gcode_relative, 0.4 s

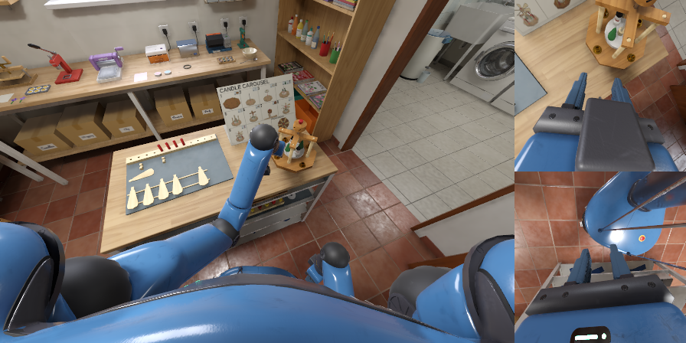R 158 -212 725, -19 5 -98, -55 82 14, 36. L 568 -53 983, 52 -20 -83, -34 -94 2, 48. Base. Camera 103 2 1498, 58 2 -82, 3 -100 0

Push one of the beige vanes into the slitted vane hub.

T1 G91 G1 X89.1 Y1.4 Z39.7 A0.7 B-12.0 C-3.2 S36.0
T2 G91 G1 X-2.7 Y84.8 Z-36.5 A0.2 B2.4 C11.4 S48.0
